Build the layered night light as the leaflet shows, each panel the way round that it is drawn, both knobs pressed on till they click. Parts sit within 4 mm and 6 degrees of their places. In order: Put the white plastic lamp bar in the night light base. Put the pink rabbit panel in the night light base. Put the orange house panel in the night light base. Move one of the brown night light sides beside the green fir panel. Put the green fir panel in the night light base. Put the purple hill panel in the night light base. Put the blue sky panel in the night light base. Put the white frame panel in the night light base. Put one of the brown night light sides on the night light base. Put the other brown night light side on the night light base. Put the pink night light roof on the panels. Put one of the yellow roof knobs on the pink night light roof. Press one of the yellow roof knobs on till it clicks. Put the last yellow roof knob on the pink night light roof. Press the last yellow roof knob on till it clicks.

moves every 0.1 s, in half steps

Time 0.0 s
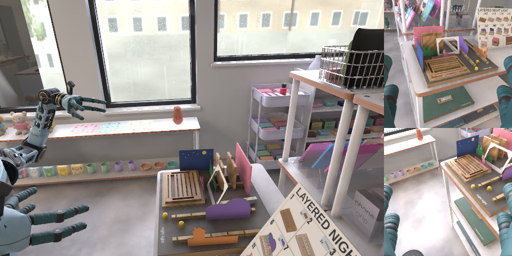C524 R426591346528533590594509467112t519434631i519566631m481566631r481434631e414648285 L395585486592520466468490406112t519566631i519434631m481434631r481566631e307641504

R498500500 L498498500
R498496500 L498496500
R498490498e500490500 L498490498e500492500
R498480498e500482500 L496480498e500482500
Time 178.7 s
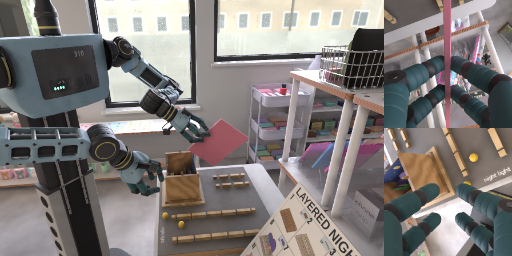C524 R468612395541581542468556423016t519484631i519516631m481516631r481484631e380547338 L507599447580560507515470594000t519507630i519492630m481492631r481508630e473576519

L422518498567540470500e474534479
L420522498569536471500e439560482
L418524500569532472500e415570490
L415528502571528471500e408566493
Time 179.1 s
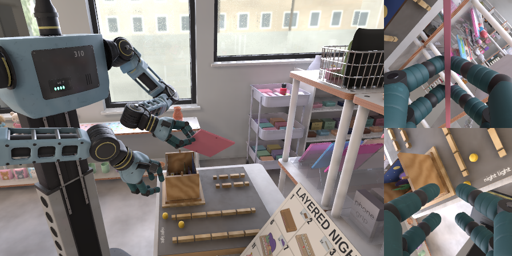C524 R469612395541581542468556423016t519484631i519516631m481516631r481484631e380547338 L494602447590542507525434570000t519507630i519492630m481492631r481508630e465584516

L413530506573526471500e412554494
L413538506575522471500e414546494
L413544508575518471500e418538494
L417552508571514473500e422532493
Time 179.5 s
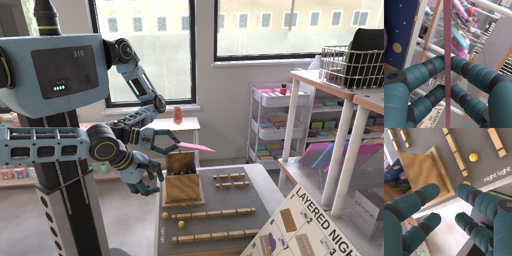C524 R468612395541581542468556423016t519484631i519516631m481516631r481484631e380547338 L480608448597523508519408533000t519507630i519492630m481493631r481508630e451592515

L425558507565512474500e429526491
L445560505546508482500e436520492
L465554505529504489500e446514495
L483538504e464508499
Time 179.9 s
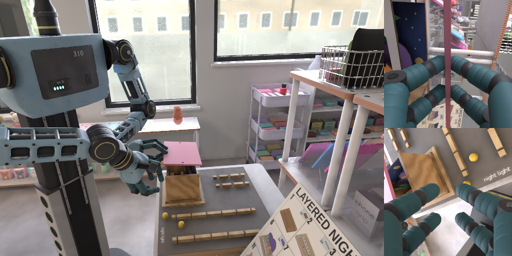C524 R468612395541581542468556423016t519484631i519516631m481516631r481484631e380547338 L470617449599509508508400503000t519507630i519492630m481493631r481508630e440596514

hold
hold
hold
Lt500477486i500536471r500464472
hold
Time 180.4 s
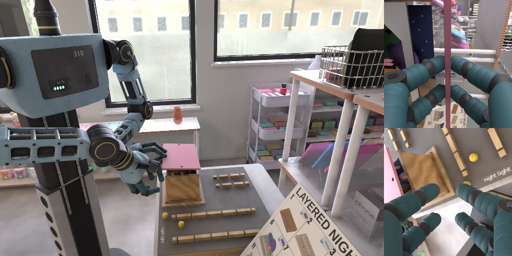C524 R468612395541581542468556423016t519484631i519516631m481516631r481484631e380547338 L470620449599508508508400500000t519507630i519492630m481493631r481508630e438596515

hold
hold
L500500502
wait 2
L500506500500500502500
L500512500502500504500e488502503
L500516500e480502504
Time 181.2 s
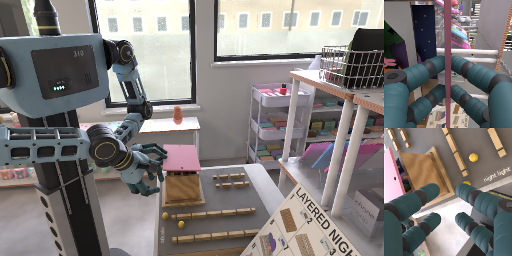C524 R468612395541581542468556423016t519484631i519516631m481516631r481484631e380547338 L470621449599509508509400500000t519507630i519492630m481493631r481508630e437596515

L500516500502500504500e478502504
L500514502e480502504
L498514502e482502502
L498510502e486502501
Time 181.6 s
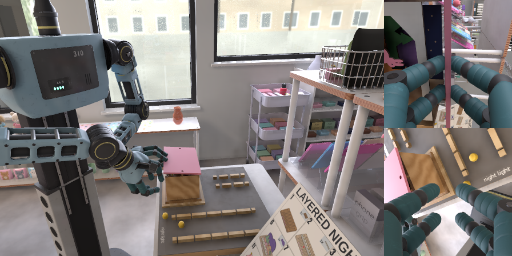C524 R468612395541581542468556423016t519484631i519516631m481516631r481484631e380547338 L470624449599511508511401500000t519507630i519492630m481493631r481508630e434597515

hold
hold
hold
L500496502t500482490i500529480m500530480r500471480
L500494502t500494497i500511495m500511495r500489495e491500505
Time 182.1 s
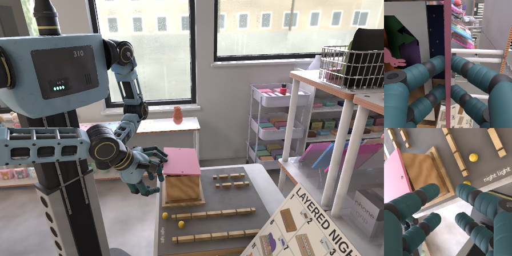C524 R468612395541581542468556423016t519484631i519516631m481516631r481484631e380547338 L470625449599511508511401500000t519507630i519492630m481493631r481508630e433597515

L500494502t500501500i500499500m500499500r500501500
L498496502t500503500i500497500m500497500r500503500
L492498501t500503500i500497500m500497500r500503500
L488502501e482500500
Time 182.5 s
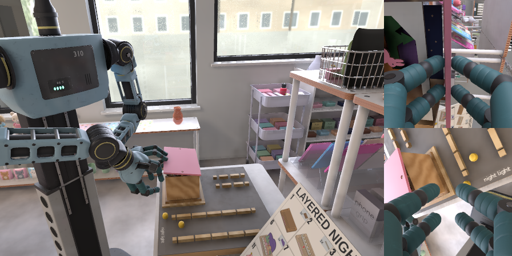C524 R468612395541581542468556423016t519484631i519516631m481516631r481484631e380547338 L470624449599511508511401499006t519511630i519489631m481489631r481511631e431597516

L488508501e476502500
L492516499e472502499
L494520501e476502498
L498520502e480500498
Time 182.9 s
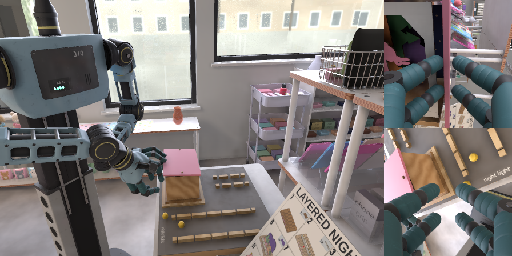C524 R468612395541581542468556423016t519484631i519516631m481516631r481484631e380547338 L469626448599511508511401499008t519512630i519488631m481488631r481512631e427597516

L498514502e486500499
hold
hold
hold
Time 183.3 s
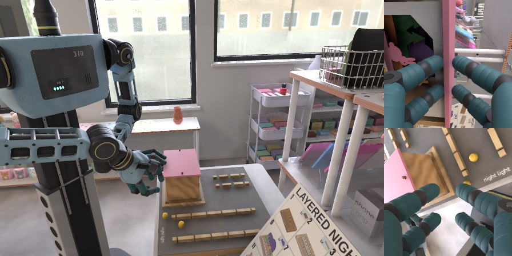C524 R468612395541581542468556423016t519484631i519516631m481516631r481484631e380547338 L469628448599511508511401499008t519512630i519488631m481488631r481512631e425597515

hold
L488498501
L478498500e478500498
L468498499e468498497
L468500499e464498497
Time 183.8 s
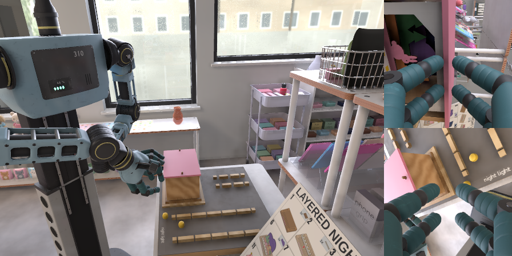C524 R468612395541581542468556423016t519484631i519516631m481516631r481484631e380547338 L467628448599511508511401499008t519512630i519488631m481488631r481512631e423597515

L476500500t500501500i500499500m500498500r500501500
hold
Lt500502500
Lt500501501i500499500r500501500
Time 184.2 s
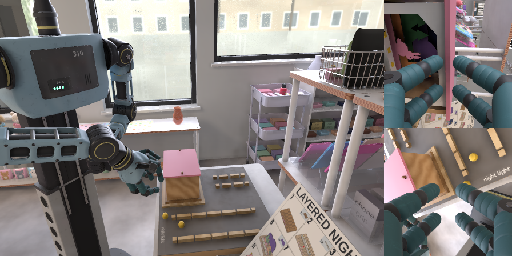C524 R468612395541581542468556423016t519484631i519516631m481516631r481484631e380547338 L463628448599511508511401499009t519513630i519487631m481487631r481513631e420597515

hold
hold
R499500508494494495500t500493500i500507500m500507500r500493500 L498486502e487498505
R503502512489486489500 L500472502e479494510
